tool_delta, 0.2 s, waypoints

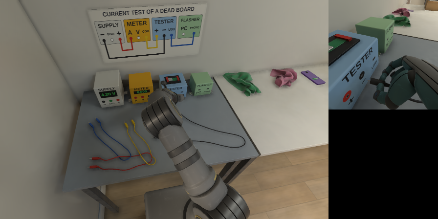R 61 656 654, -25 76 60, 97 18 19, 2, tips 14 29 91, 17 48 92, 5 39 52. Base. Camera 700, 0 75 66, 100 0 0

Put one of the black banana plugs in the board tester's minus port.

R502500501497503503498t501511494i500488492m500500500 B500500500
